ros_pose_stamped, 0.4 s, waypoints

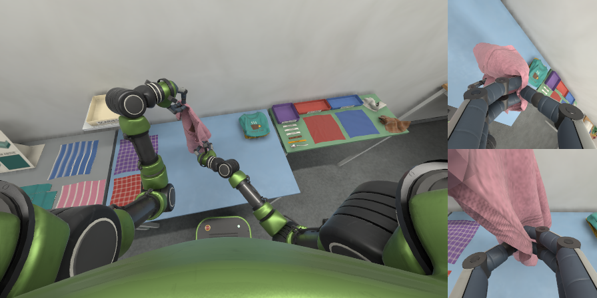R 517 91 1053, 87 27 -42, 29 -96 0, 0, tips 0 -4 141, 12 7 145, -12 8 145. L 560 137 1312, 46 -26 -85, 60 -61 51, 0, tips 0 5 141, 12 -7 145, -12 -7 144. Base. Camera 98 -5 1774, 48 -2 -88, -4 -100 0
right_pose: {position: {x: 0.5165, y: 0.0912, z: 1.0529}, orientation: {x: -0.834, y: -0.123, z: -0.532, w: 0.081}}
right_gripper: {position: 0.0000}
right_thumb: {thumb_x: 0.0000, thumb_y: -0.0042, thumb_z: 0.1413}
right_index: {index_x: 0.0115, index_y: 0.0073, index_z: 0.1450}
right_middle: {middle_x: -0.0115, middle_y: 0.0078, middle_z: 0.1449}
left_pose: {position: {x: 0.5600, y: 0.1375, z: 1.3124}, orientation: {x: 0.883, y: 0.382, z: 0.166, w: 0.218}}
left_gripper: {position: 0.0000}
left_thumb: {thumb_x: 0.0000, thumb_y: 0.0051, thumb_z: 0.1413}
left_index: {index_x: 0.0115, index_y: -0.0073, index_z: 0.1447}
left_middle: {middle_x: -0.0115, middle_y: -0.0071, middle_z: 0.1443}
base: {forward: 0.0000, left: 0.0000, turn_left: 0.000}

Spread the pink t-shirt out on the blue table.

right_pose: {position: {x: 0.5178, y: 0.0910, z: 1.0526}, orientation: {x: -0.834, y: -0.125, z: -0.531, w: 0.079}}
right_thumb: {thumb_x: 0.0000, thumb_y: 0.0078, thumb_z: 0.1352}
right_index: {index_x: 0.0115, index_y: -0.0045, index_z: 0.1397}
right_middle: {middle_x: -0.0115, middle_y: -0.0041, middle_z: 0.1398}
left_pose: {position: {x: 0.5613, y: 0.1373, z: 1.3120}, orientation: {x: 0.883, y: 0.382, z: 0.166, w: 0.218}}
left_thumb: {thumb_x: 0.0000, thumb_y: -0.0069, thumb_z: 0.1351}
left_index: {index_x: 0.0115, index_y: 0.0044, index_z: 0.1395}
left_middle: {middle_x: -0.0115, middle_y: 0.0037, middle_z: 0.1394}
base: {forward: -0.0431, left: 0.1045, turn_left: -0.168}
